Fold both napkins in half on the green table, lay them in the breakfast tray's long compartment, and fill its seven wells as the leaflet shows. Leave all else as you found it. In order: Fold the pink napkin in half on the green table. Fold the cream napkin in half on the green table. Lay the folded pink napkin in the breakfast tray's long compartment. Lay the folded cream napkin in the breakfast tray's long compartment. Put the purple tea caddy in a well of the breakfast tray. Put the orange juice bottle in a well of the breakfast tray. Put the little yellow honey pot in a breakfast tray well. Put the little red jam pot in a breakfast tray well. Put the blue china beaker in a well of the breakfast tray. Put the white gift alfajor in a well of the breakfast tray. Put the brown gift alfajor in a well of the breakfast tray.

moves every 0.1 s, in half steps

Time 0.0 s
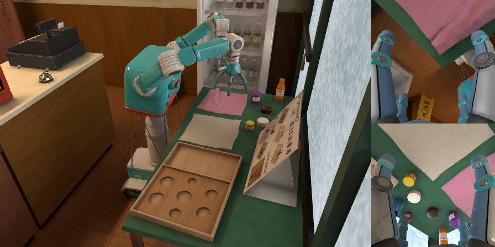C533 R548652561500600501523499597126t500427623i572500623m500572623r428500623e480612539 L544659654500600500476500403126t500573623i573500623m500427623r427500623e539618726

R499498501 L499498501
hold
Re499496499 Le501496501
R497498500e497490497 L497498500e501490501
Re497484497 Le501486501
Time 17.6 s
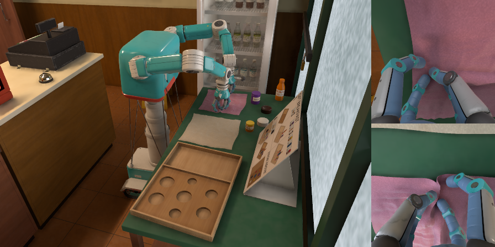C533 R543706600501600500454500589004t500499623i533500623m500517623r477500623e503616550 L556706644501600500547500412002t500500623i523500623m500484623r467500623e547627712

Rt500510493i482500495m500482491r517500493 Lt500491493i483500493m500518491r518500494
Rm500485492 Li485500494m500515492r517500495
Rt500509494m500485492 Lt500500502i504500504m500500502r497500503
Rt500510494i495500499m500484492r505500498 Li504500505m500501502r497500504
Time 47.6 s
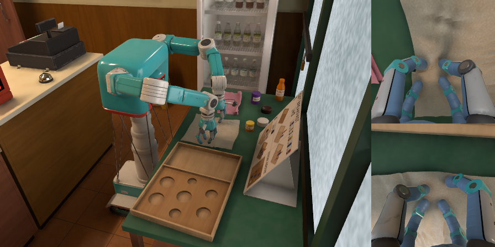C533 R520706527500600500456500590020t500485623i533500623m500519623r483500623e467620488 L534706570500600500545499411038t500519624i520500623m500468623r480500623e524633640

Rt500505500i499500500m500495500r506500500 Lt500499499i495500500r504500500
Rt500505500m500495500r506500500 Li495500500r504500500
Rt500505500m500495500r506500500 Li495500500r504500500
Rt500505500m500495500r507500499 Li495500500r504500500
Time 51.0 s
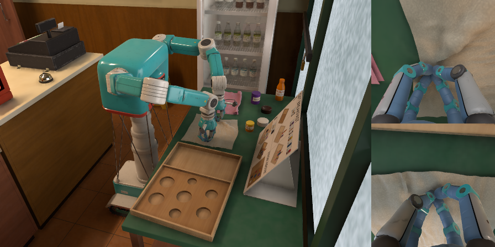C533 R520706527501600500456500590000t500498624i512500618m500506624r492500624e467619488 L534706571500600500545500411003t500507621i509500622m500490621r496500622e524634640

R497494497 L497492503
R497484497 L497482503
R500468500 L499468501
R499458501 L499458501
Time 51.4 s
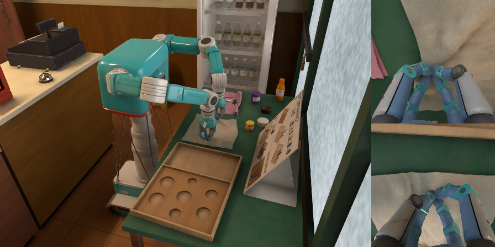C533 R520702527501600500456500590000t500498624i512500618m500506624r492500624e466618488 L534702571500600500545500411003t500507621i508500622m500490621r496500622e524632641

R499464501 L499464501
R497476500t500513491i499500499 L499474499
R499486501t500504496i508500503m500489494r511500495 L499486499
Rt500502497i510500504m500493496r508500496
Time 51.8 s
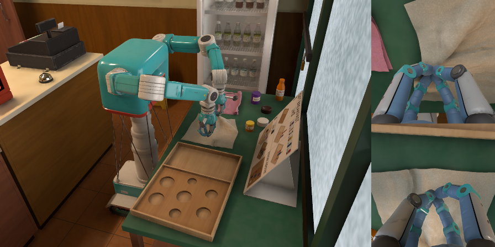C533 R520697527500600500456500590000t500496624i515500619m500506624r492500624e464616488 L534697571500600500545500411003t500507621i508500622m500490621r496500622e524629641

Rr508500496
Rt500503497r508500496
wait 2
Rt500501499i501500500m500497497r504500497
R496498501t500488501i505500501m500510500r492500499
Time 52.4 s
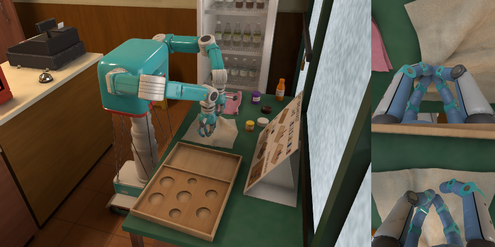C533 R520697527500600500456500590000t500495623i522500622m500506624r491500624e464616488 L534697571500600500545500411003t500507621i508500622m500490621r496500622e524629641

Rt500479500i509500501m500524500r479500500
R496498501t500473500i510500501m500528500r475500500
R496498501m500521500r481500500
R496498501
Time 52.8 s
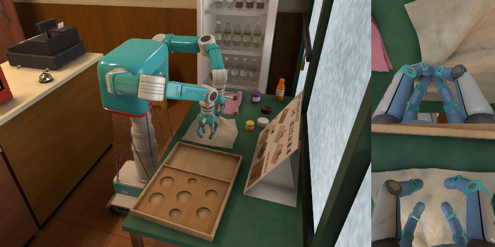C533 R519698527500600500456500590047t500469623i531500623m500530624r470500624e464616487 L534697571500600500545500411003t500507621i508500622m500490621r496500622e524629641

R496498501t500497500m500504500
R496496501r499500500
R496496501
R496498501t500501500
